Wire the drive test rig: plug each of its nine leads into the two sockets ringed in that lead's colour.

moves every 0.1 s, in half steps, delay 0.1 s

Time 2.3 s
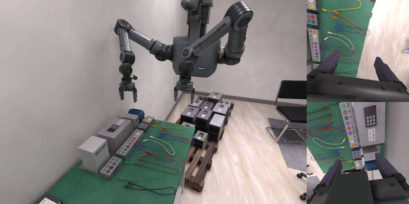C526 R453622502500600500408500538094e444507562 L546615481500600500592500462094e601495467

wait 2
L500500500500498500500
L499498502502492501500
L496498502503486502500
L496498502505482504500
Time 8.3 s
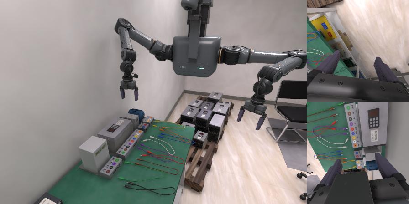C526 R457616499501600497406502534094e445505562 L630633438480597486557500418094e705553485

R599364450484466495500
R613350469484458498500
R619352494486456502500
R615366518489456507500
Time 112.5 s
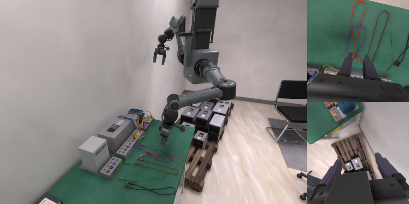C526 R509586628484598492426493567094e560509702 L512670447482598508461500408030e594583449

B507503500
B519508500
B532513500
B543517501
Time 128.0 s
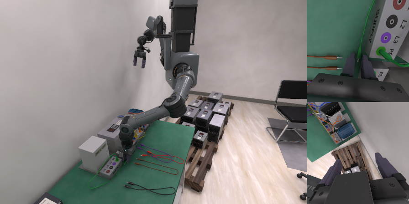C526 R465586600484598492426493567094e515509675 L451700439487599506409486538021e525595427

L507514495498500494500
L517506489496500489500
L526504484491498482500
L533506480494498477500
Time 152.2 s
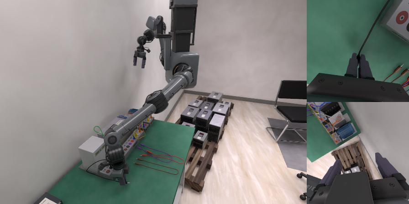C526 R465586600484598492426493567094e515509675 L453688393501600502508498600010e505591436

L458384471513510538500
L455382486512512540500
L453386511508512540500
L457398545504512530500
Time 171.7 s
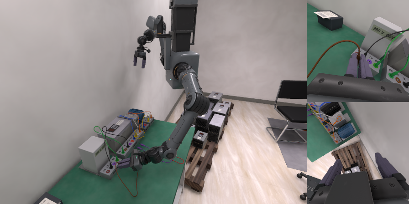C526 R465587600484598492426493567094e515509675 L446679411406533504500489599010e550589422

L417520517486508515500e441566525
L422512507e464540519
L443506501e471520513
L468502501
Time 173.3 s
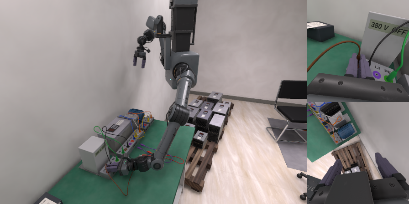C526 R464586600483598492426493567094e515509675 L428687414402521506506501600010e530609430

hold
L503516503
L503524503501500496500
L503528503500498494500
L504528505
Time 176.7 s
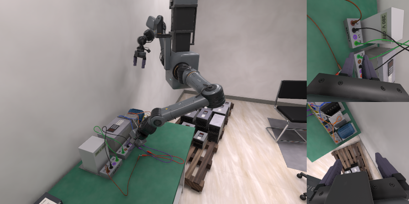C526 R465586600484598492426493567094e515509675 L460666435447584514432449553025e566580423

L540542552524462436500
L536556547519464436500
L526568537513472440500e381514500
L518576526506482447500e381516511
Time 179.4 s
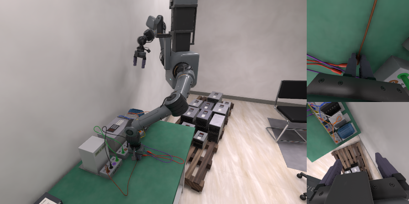C526 R465586600484598492426493567094e515509675 L470703447504598520402500521011e526592426

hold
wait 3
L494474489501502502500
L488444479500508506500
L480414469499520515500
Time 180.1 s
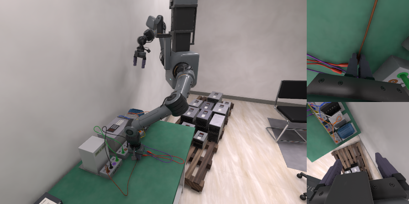C526 R465586601484598492426493567094e515509675 L469701446504598521402499521010e527591426

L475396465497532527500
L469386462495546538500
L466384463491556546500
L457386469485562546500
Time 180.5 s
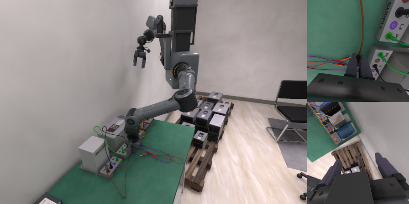C526 R465586600484598492426493567094e515509675 L463676438486597519416478549010e544581422

L446388475478566544500
L431396484472570534500
Re502500499 L418404495466572525500e455478504
L405422513466572517500e422474509
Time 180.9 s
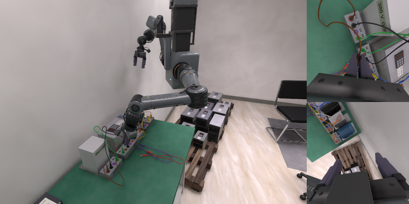C526 R465587600484598492426493567094e515509675 L450653433466593514459472587010e544577422

L408448527466568517500e424476512
L437494544476560534500e494502500
L477534555492552554500
L513558555504536560500
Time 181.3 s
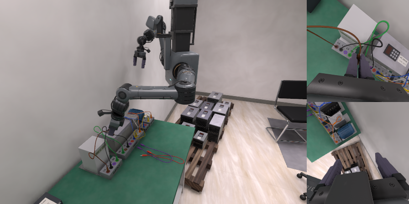C526 R464586600483598492426493567094e515509675 L433645440454587514510490599010e542577422

L528562549511522560500
L533562544513516559500
L535564538513512555500
L536566534512508551500
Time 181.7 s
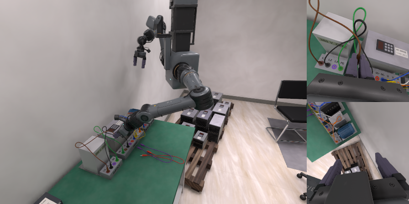C526 R465586600484598492426493567094e515509675 L437657450428563527530493595010e556582422

L535570532511506547500
L532580529509506543500
L528582524506504536500
L519568517504502522500
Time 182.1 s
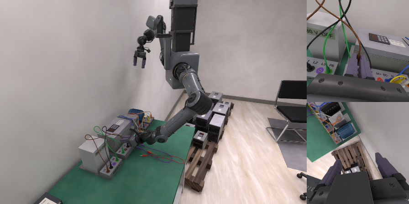C526 R465586600484598492426493567094e515509675 L445675457412530537538499593010e546594423

L511546507503500509500
L504520501
L502506499500500500500
hold
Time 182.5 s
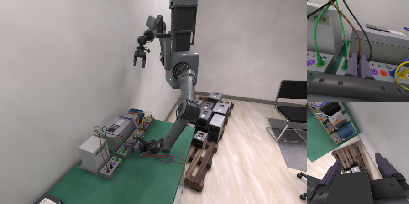C526 R465586600484598492426493567094e515509675 L447683459410522537538500592010e542600425

hold
L500506500
L500512500
L500514500e482508504
L502514499e489510504
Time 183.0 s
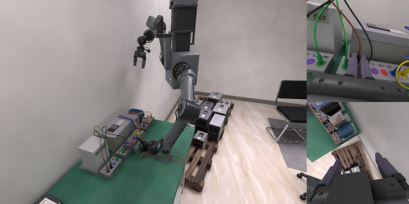C526 R465586600484598492426493567094e515509675 L447685459410523537538500592010e540601426

L503512501e495510504
L508516504
L508512504
hold
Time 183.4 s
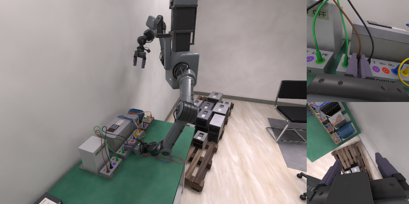C526 R464586600483598492426493567094e515509675 L447687459410522537538501593010e539604426

hold
L505514502
L503524503501500496500
L503526503
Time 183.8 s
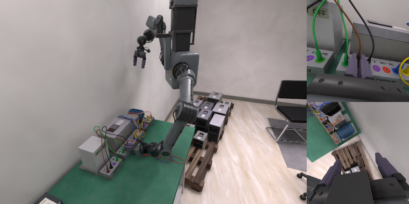C526 R465586600484598492426493567094e515508675 L447688459410522537538500592010e538605427

L506524504498500494500
L506526504498500494500
L506524504
L505518502500500494500
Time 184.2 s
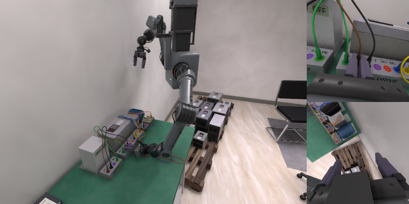C526 R465587600484598492426493567094e515508675 L447689459409520537538501593010e538606427

L503510503
L503508501
L503508501499500496500
hold
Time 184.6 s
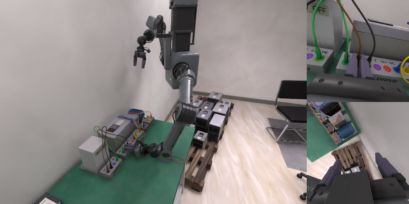C526 R465587600484598492426493567094e515509675 L447689459409521537538500593010e538606427

hold
L501504502499500498500
L500502500500500500510
L500500500500500500509
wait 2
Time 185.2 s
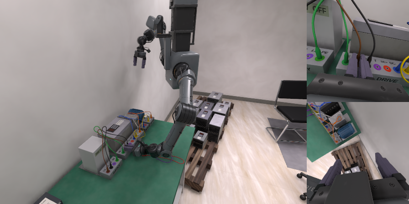C526 R465586600484598492426493567094e515509675 L447689459409520537538500593010e538606427

hold
hold
L502496499
L513478493503500497500
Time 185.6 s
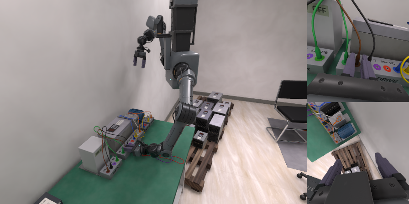C526 R465586600484598492426493567094e515509675 L447689459409521537538500593019e539606427

L527456486509498495500
L539432480522494486500
L545420477537490474506
L538428482551484465500
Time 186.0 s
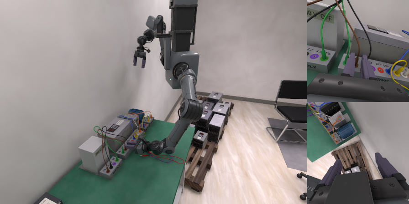C526 R465586600484598492426493567094e515509675 L452680456410523537535490593019e547596424

L528446490559480458500
L519466500560476455500
L515478505560474453500
L512488510557472452500
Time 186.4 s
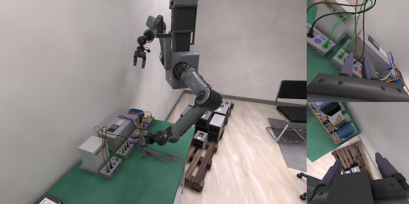C526 R465586600484598492426493567094e515509675 L459667454414537535507440580025e567581423

L510494511555468451500
L511498513553464451500e527490505
L512500515551462452500e520494503
L512502517549458453500e510496505
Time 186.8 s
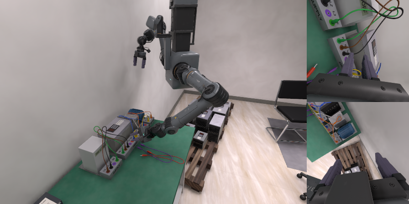C526 R465587600484598492426493567094e515509675 L462666457422553532464419545025e573578424

L511504519547456453500e504498501
L511506519545454454500
L513504519543450453500
L514508521541446454500
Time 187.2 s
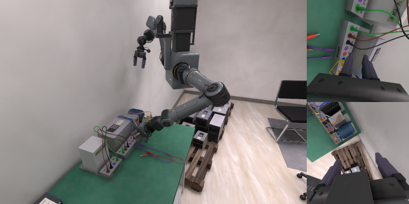C526 R465587600484598492426493567094e515509675 L464666461433568529429430499025e573578424

L513512523536444453500
L513516525533442454500
L512520521528442454500
L512532521524440453500
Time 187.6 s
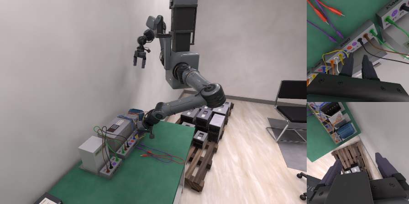C526 R465586600484598492426493567094e515509675 L467669465446581523420459456025e568579423

L512542521517438452500
L512558521509446454500
L507568514502458459500e393524504
L505564509499474468500e412520508
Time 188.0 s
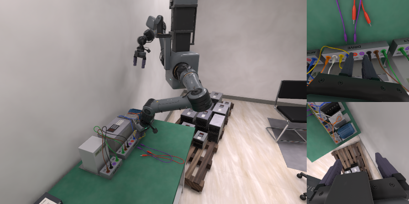C526 R465586600484598492426493567094e515509675 L470678470468593515439492421025e550584422

L501546504495490480500e441518508
L504526501496498489500
hold
L500500500
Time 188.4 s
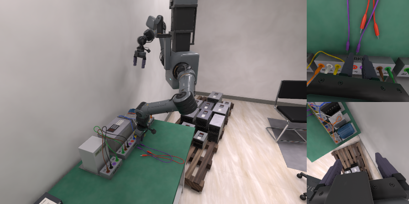C526 R465586601484598492426493567094e515509675 L470688471483598510448500414025e536588423

hold
L500504500
L500514500500502500500
L500526500500504500500
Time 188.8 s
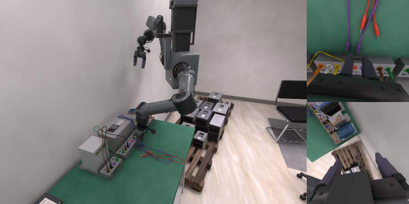C526 R465586600484598492426493567094e515509675 L470689471482598510448500414025e536588424

L502538499
L500544500501502502500
L500544500501502502500
L500540500
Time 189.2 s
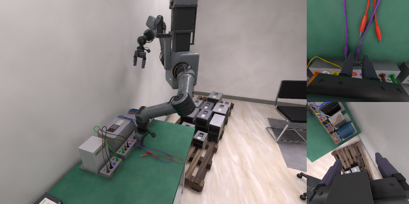C526 R465586600484598492426493567094e515509675 L470697471482598511446500416025e534592424

L500530500
L500520500
L501510502
hold
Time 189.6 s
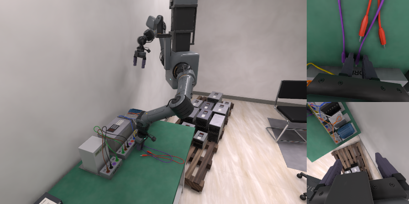C526 R465586600484598492426493567094e515509675 L470703471482598511446500416025e532594425

L500500500
L500500500500500500475
hold
hold
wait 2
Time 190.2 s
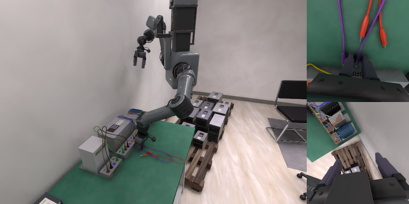C526 R465586600484598492426493567094e515509675 L470703471482598511446500416023e532594425

hold
hold
hold
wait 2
L501472497501504502500
